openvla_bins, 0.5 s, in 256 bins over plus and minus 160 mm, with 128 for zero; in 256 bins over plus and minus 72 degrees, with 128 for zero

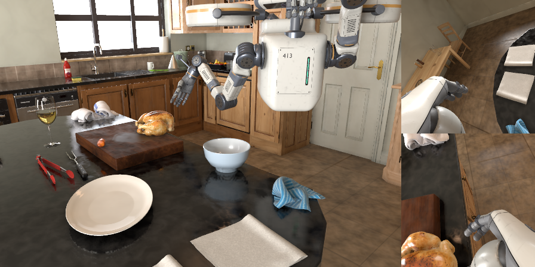R -132 -175 1627, -45 82 -35, -26 26 93, 58, tips 19 11 126, 21 83 125, 0 85 124, -16 133 108, -37 121 88. L 249 -325 873, 2 95 31, 9 -31 95, 96, tips 15 12 123, 21 -106 124, 4 -106 125, -13 -107 122, -28 -104 102. Camera 511, -2 -95 -31

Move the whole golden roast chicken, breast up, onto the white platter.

143 157 133 84 150 141 154 128 128 128 128 128 128 128 128 128 128 128 128 128 128 128 128 128 128 128 128 128 255 128 128 128 128 128 128 128 128 128 128 128 128 128 128 128
